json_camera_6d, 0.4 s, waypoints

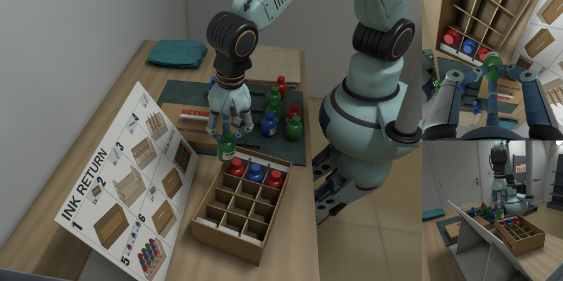R 40 -16 781, 0 71 70, -92 -28 29, 21, tips 0 -18 146, 17 9 146, -16 9 146. Base. Camera 732, -1 -72 -69
{"arm": {"position": [0.040, -0.016, 0.781], "rotation": [-0.403, 0.643, -0.651, -0.915, -0.282, 0.289], "gripper": 0.021, "thumb": [0.000, -0.018, 0.146], "index": [0.017, 0.009, 0.146], "middle": [-0.016, 0.009, 0.146]}, "base": [0.000, 0.000, 0.000]}

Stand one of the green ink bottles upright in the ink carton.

{"arm": {"position": [0.048, 0.016, 0.765], "rotation": [-0.403, 0.639, -0.656, -0.915, -0.279, 0.291], "gripper": 0.006, "thumb": [0.000, -0.012, 0.143], "index": [0.007, 0.005, 0.142], "middle": [-0.008, 0.005, 0.142]}, "base": [0.000, 0.000, 0.000]}
